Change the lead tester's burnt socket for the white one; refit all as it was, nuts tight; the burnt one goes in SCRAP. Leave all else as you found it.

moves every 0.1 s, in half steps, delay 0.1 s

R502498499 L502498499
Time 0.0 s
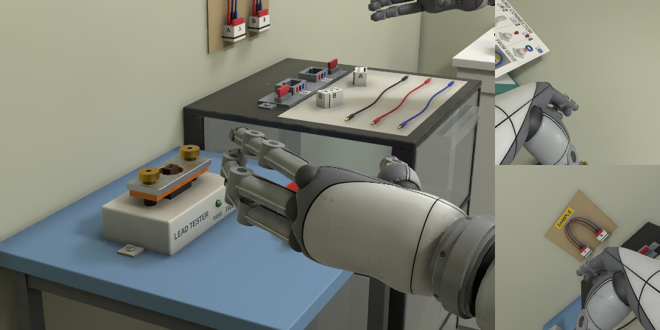C521 R564561575433511426428514568104t509490633i525612635m507613635r489613631e686608582 L517561398482499598597514518104t509510633i525388635m507387635r489387631e625612338

Li499500500m500502500
Li497500500m499521498r499511501
Li494500500m498547484r499545493
Li493500500m500558458r500563468
Lm501542454r501554444
Li497500500m502518467r502525449
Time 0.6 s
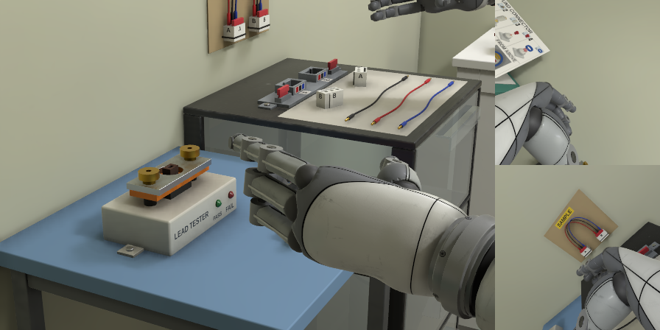C521 R564560575433511426428514568104t509490633i525612635m507613635r489613631e685608582 L516561398482499598597513518074t509510633i517389635m506451592r489456589e625612338

hold
Lm500502493
Lt500498501i500503501m500500495r500500498
L501494502497500499500t501494501i500507501m500500496
L498488505492500497500t501491501i500510501
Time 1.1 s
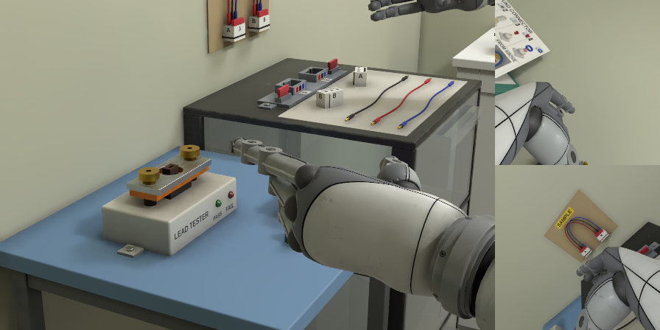C521 R564560575433511426428514568104t509490633i525612635m507613635r489613631e685608582 L516561398482499598598513518070t509509633i516391635m506453581r489457572e625612338

L490488525484500495500t502490500i500510500
L477490549479500493500t501493500i500510500
L466498572478500491500i500510500
L461506584479500493500t501498499i500511500
L459514589479500493500t501494500i500511500
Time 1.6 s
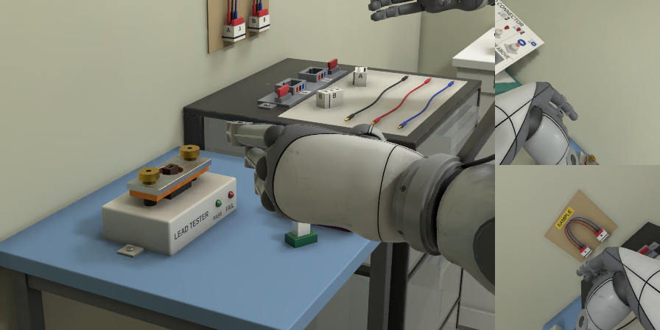C521 R564561575433511426428514568104t509490633i525612635m507613635r489613631e685608582 L510561412483517597598510515051t511498634i516408636m507453580r489457572e610608340

L457518590481500494500t502491500i500511500
L458520587483500493500t502490500i500505500
L458524587484500495500t502490500i500505500
L458528587482500495500t502490500
L458528587482500495500t500502500i500502500
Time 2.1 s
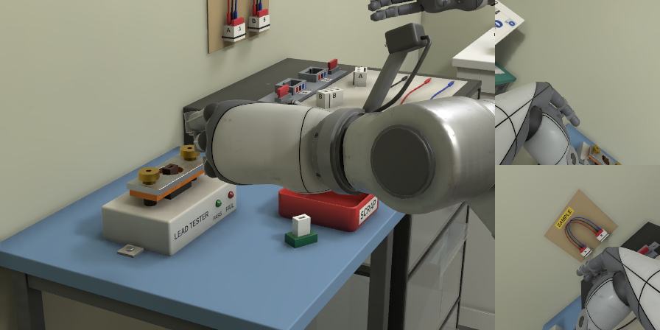C521 R564561575433511426428514568104t509490633i525612635m507613635r489613631e686608582 L498568435485534593599506513031t513484634i517419636m507453580r489457572e590608353

L460530587481500494500t500490498i501515497m500500498r500500498
L462534586480500492500t500501500i499500500m500499500r500500499
L463538578480500492500t500497500i499498500
L467538570479500493500t500497500i500498500m500500501
L476532547479500493500t500497500i500497500r500500501
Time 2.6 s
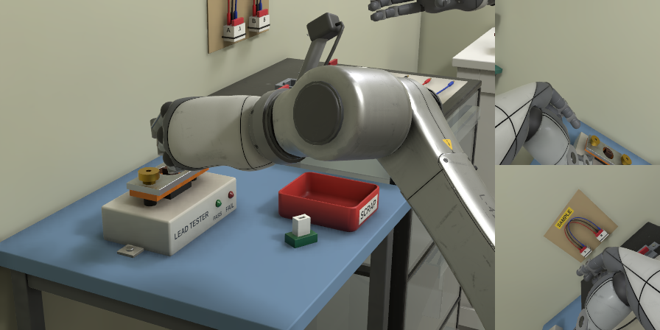C521 R564561575433511426428514568104t509490633i525612635m507613635r489613631e686608582 L487580458489552585599502511025t514479634i517423635m507453580r489457571e575606369

L490522525484498495500
L499512507491498495500
hold
hold
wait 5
L502490499495504503500t500501500i500499500
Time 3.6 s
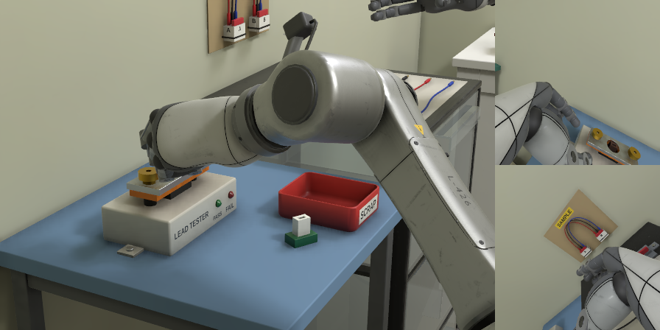C521 R564561575433511426428514568104t509490633i525612635m507613635r489613631e686608582 L486582460490557581599500512026t514478634i516420635m507453580r489457572e572604372

L501482502487508502500
L495474509479512503500
L491470513471514505500
L486472520467516505500
L482476527464516504500
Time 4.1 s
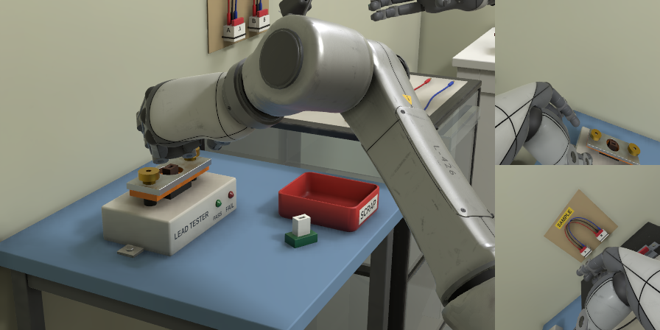C521 R564561575433511426428514568104t509490633i525612635m507613635r489613631e686608582 L485577462496572569600504501027t514479634i516419635m507453580r489457572e562592372

L478486533464518504500
L478492537465518506500
L476500541465518506500
L476506541465516506500
L476512541465516506500
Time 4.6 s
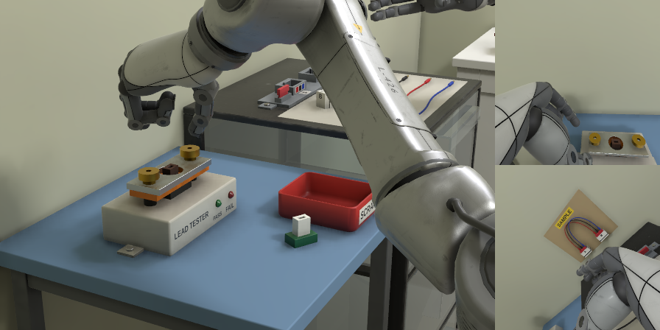C521 R564561575433511426428514568104t509490633i525612635m507613635r489613631e686608582 L479577470501589546599506485027t514479634i516419635m507453580r489457572e550577382

L477518540465518506500
L480524537465518506500
L482528531465516506500
L488530526467516505500
L492528520470516506500
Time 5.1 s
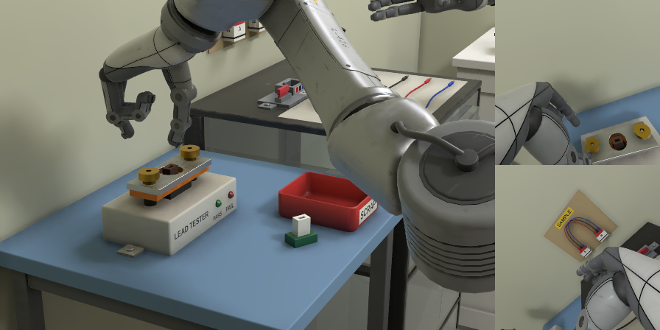C521 R564561575433511426428514568104t509490633i525612635m507613635r489613631e686608582 L473584479502599515595503468027t514479634i516419635m507453580r489457572e544567396

L496524511478512504500
L499516503486508503500
L502508499492504502500
hold
hold
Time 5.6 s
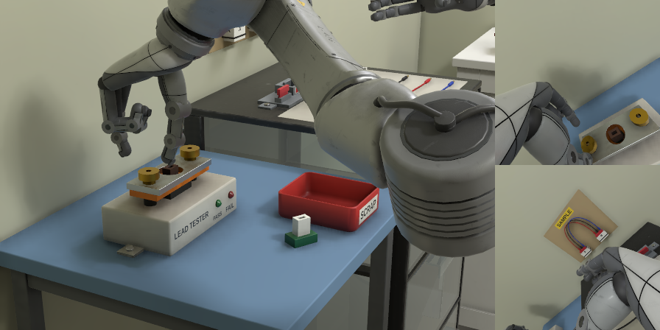C521 R564561575433511426428514568104t509490633i525612635m507613635r489613631e686608582 L472589481500600499592500460027t514479634i516419635m507453580r489457572e543565400

L501498497502504499500t500499500i500501500
L501500497502512499500i500501500
L501502497500520500500t501489498i501511498m500500499r500500499
L504502498500528500500t500499500i500501500m500500501r501500500
L503502496500532500500t500499500i500501500m500500501
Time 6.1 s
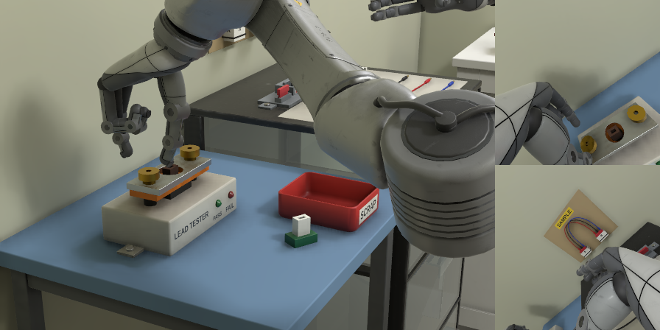C521 R564561575433511426428514568104t509490633i525612635m507613635r489613631e686608582 L472590481500600499587500451019t515474633i517425634m507453580r489457571e543565398

L501502497502536499500t500487498i501513498m500500498r500500498
L501504497502536499500t500501501i500500501m500500499r499500500
L502504499500536500500t500494499i500505499r500500499
L503504496500536500500t499508501i499492501m500500502r500500501
L504502498502536499500m500500501
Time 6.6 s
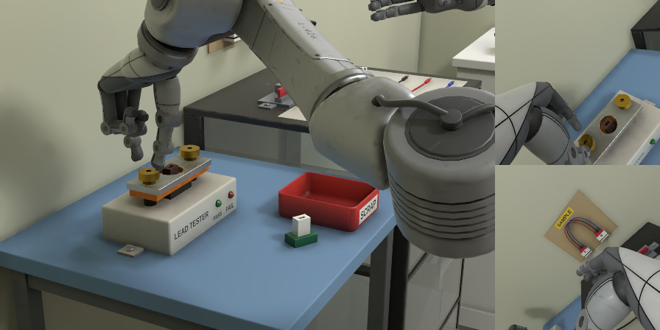C521 R564561575433511426428514568104t509490633i525612635m507613635r489613631e686608582 L472591481500600499567500426013t515470633i517428635m507453579r489457570e543563396

L501504497502536499500t499506501
L501504497500536500500
L501506497500532500500
L504508498500524500500
L504512498500514500500
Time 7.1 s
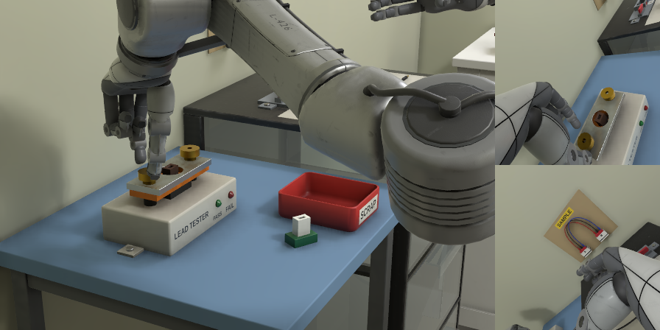C521 R564561575433511426428514568104t509490633i525612635m507613635r489613631e686608582 L472593481500600500540500408022t514476634i517423635m507453580r489457571e542561397

L502514499500508500500
L501510497
hold
hold
hold
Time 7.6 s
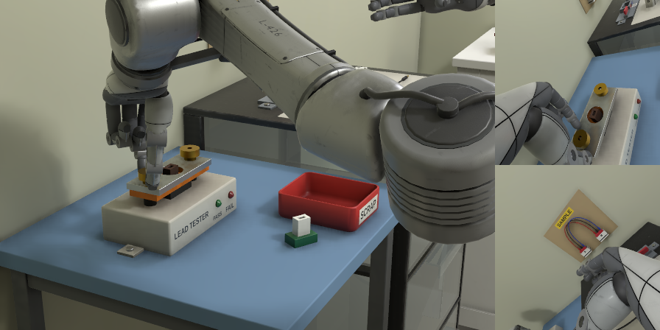C521 R564561575433511426428514568104t509490633i525612635m507613635r489613631e686608582 L472595481500600500536500407022t514476634i517423635m507453580r489457571e543562398

Lt501496500i500502500
L504498498t501494500i500504500
hold
Lt501495500i500504500
L502498499502498499500t501496500i500504500
Lt500499500
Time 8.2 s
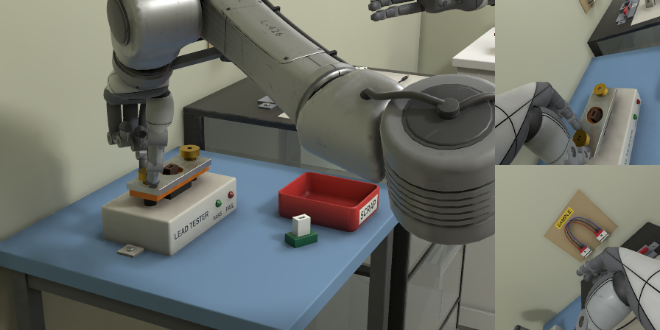C521 R564561575433511426428514568104t509490633i525612635m507613635r489613631e686608582 L473595481500600500537500407013t515470634i517428635m507453580r489457571e543562398

Lt500501500i500504500
Li500504500
Li500504500
L502498499501496502500i500502500
L501498497501478502500t501488497i501509497m500500499r500500499
L503498496500458500500t503476493i503519493m500500497r500500497e503508487
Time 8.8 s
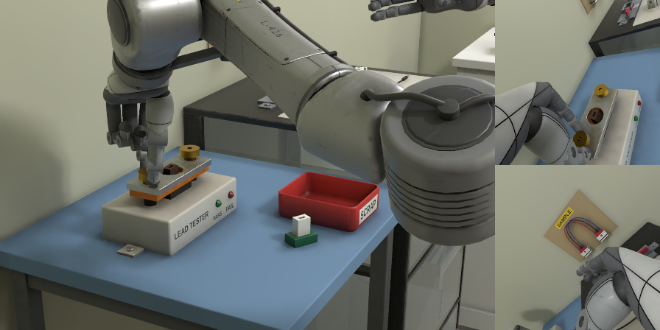C521 R564561575433511426428514568104t509490633i525612635m507613635r489613631e686608582 L473595481500600501540501408013t515472634i517432636m507453580r489457571e543563397

L504498498500446500500t503468488i504527488m500500496
L502496499500444500500t503470489r500500497
L504496500500444500500t503471489i501527488m500500497r500500497
L505496502501444502500t504471489m500500497r500500497
L503496501501444502500t504472489m500500497r500500497
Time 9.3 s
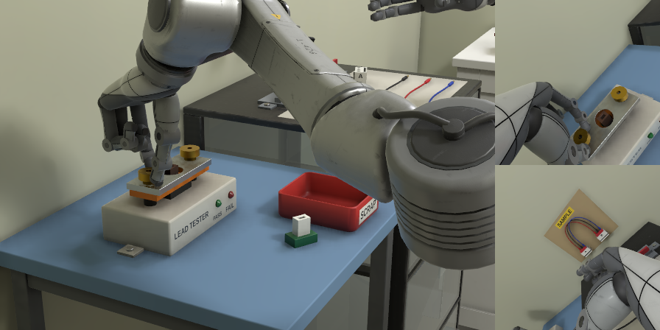C521 R564561575433511426428514568104t509490633i525612635m507613635r489613631e686608582 L473595481500600501580500440008t516467634i519434635m507453575r489456566e544567396

L498496496498448501500t505472490m500500497r500499497
L499496494498466501500t504475491i504523491m500500497r500499497
Lt504478492i504520492m500500497r500499497
Lt504476491i504522491m500500497r500499498
Lt504473490i504525489m500499497r500499498
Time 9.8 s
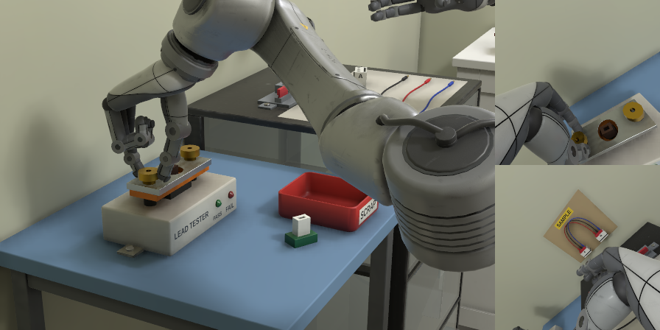C521 R564561575433511426428514568104t509490633i525612635m507613635r489613631e686608582 L473595481500600500593500462008t516467634i518433635m507453570r489455561e545569399

Lt503479493i502521492m500499499r500499499
Lt501493498i502507498m500500501r500500501
Lt500501500i501500500r500501501
Li501500500
L498498492500502500500t500501500i500499500
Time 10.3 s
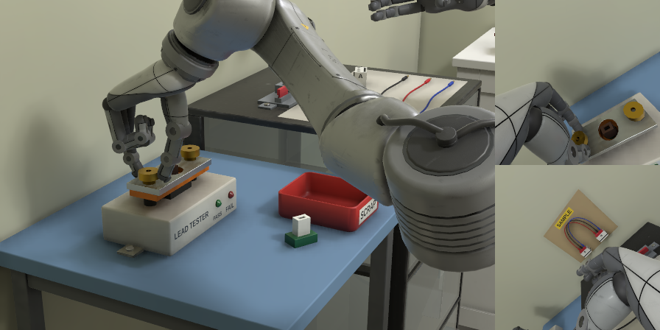C521 R564561575433511426428514568104t509490633i525612635m507613635r489613631e686608582 L473595481499600500593501462011t515469634i517431635m507453570r489455562e545569399

L497498486500512500500
L493498481500522500500t500502500i500498500
L480498492500518500500t500504500i500495500m500500502r500501503
L472498507i499495500m500500506r500501506
L488496521m500500507r500501506
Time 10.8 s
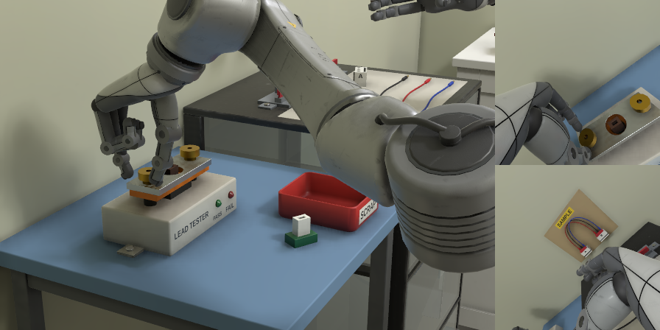C521 R564560575433511426428514568104t509490633i525612635m507613635r489613631e686608582 L469595479500600500588500453021t514476634i517426636m507453572r489456564e544567399

L508496525i499499500m500500507r500500506
L512498534t501492500m500500502r500500504
L509498536t502489499m500500502
L518498514t503486499m500500502
L533500486t503484498r500500501
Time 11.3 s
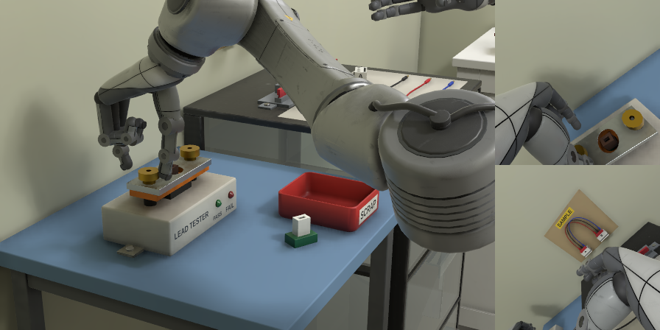C521 R564561575433511426428514568104t509490633i525612635m507613635r489613631e686608582 L471595486500600500588500453022t514477635i516425636m507453579r489457571e544567403

L544498467t502488498
L544498463t501498500
L523498466t499504501
L498500470t499506501
L492500461i499508499e499492476
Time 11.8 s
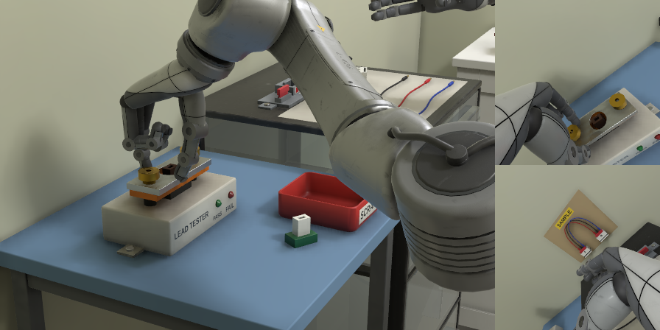C521 R565561576433511426428514568104t509490633i525612635m507613635r489613631e686608582 L477595479499600501588501452022t515472634i517416637m507453580r489457571e545570394

L494500456i499511498
L485500474i499516498
L472500507501500497500i501519497
L462498532i502514498
L460498537
